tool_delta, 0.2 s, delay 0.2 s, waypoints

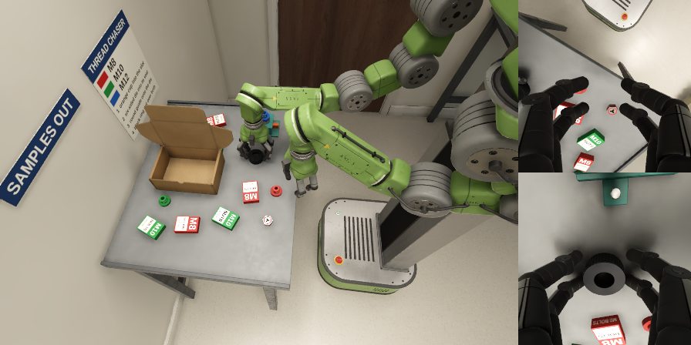R -66 834 595, -2 100 -6, 99 1 -16, 51, tips 19 -33 147, 18 34 147, -18 33 147, -18 -34 147. L 66 718 404, 0 100 0, 39 0 -92, 38, tips 18 27 146, 18 -27 146, -18 -28 147, -18 28 147. Camera 1703, -6 85 52, 100 7 0

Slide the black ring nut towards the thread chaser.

R503512500498507464497t500502500i500500499m500499499r500503500 L500501500500500500499t500500500i500500500m500500500
